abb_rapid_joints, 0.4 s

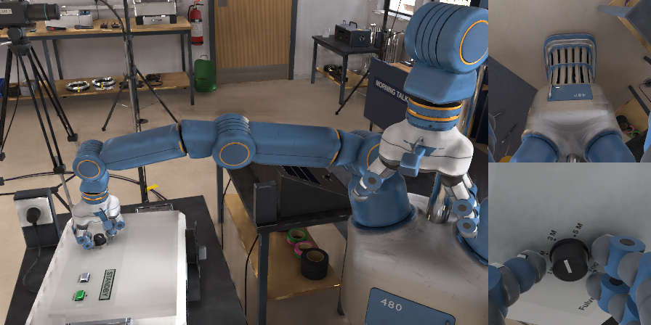R joints 42 59 -30 30 8 72 -25, 417 -706 1013, -4 -15 -99, 88 -48 4, 30, tips 0 -28 116, 16 25 118, -15 23 117. L joints -39 32 -5 63 -14 97 124, 448 -14 1345, 0 0 -100, 0 -100 0, 115, tips 0 72 116, 15 -71 117, -15 -71 117. Torso joints 266. Camera 992 40 1658, -77 -45 -46, -50 86 0
T_ROB_R: MoveAbsJ [41.8,59.2,-30.3,29.9,7.6,71.9,-25.2], vmax, fine, tool0;
T_ROB_R: g_MoveTo 29.5;
T_ROB_R: Set_thumb [0.0,-28.2,115.7];
T_ROB_R: Set_index [15.9,24.5,117.9];
T_ROB_R: Set_middle [-15.2,23.3,116.9];
T_ROB_L: MoveAbsJ [-38.6,31.8,-4.7,62.6,-14.1,97.0,124.0], vmax, fine, tool0;
T_ROB_L: g_MoveTo 114.6;
T_ROB_L: Set_thumb [0.0,72.0,115.6];
T_ROB_L: Set_index [15.2,-70.6,117.3];
T_ROB_L: Set_middle [-15.2,-70.6,117.3];
Set_torso [266.2];

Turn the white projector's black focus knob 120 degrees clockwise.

T_ROB_R: MoveAbsJ [41.4,58.4,-30.4,30.2,7.4,72.5,-25.2], vmax, fine, tool0;
T_ROB_R: g_MoveTo 59.2;
T_ROB_R: Set_thumb [0.0,-42.4,115.8];
T_ROB_R: Set_index [15.3,40.9,117.2];
T_ROB_R: Set_middle [-15.2,40.4,116.9];
T_ROB_L: MoveAbsJ [-38.5,31.8,-4.7,62.7,-14.1,97.0,124.0], vmax, fine, tool0;
